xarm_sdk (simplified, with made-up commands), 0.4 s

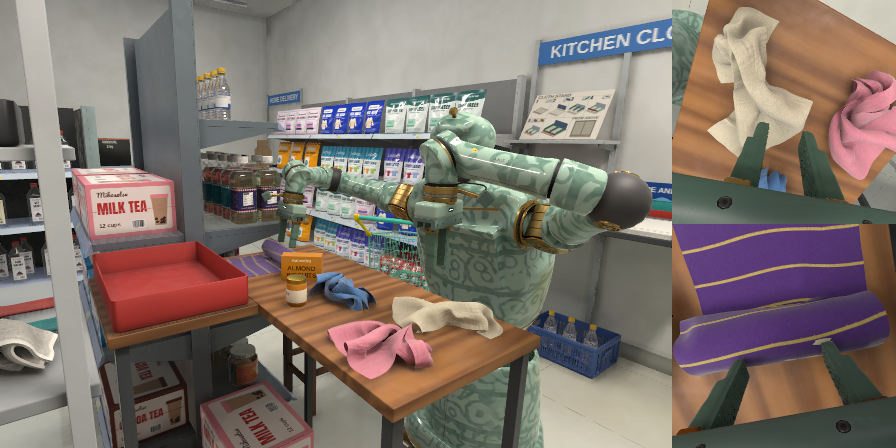R 527 -385 65, 17 -1 -99, -4 -100 1, 71. L 498 192 143, 0 0 -100, 98 22 0, 30. Base. Camera 1109 714 374, -56 -80 -20, -82 57 2
right.set_servo_cartesian([526.8, -384.6, 64.8, 179.6, -9.8, -2.2])
right.set_gripper_position(547)
left.set_servo_cartesian([498.5, 192.5, 143.2, 179.8, 0.0, 102.5])
left.set_gripper_position(230)
base.move(0.0, 0.0, 0.0)

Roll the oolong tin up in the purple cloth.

right.set_servo_cartesian([551.8, -386.0, 66.1, 179.9, -10.1, -2.2])
right.set_gripper_position(525)
left.set_servo_cartesian([498.8, 192.5, 143.1, 179.8, 0.0, 102.5])
base.move(0.2, 0.0, 0.0)
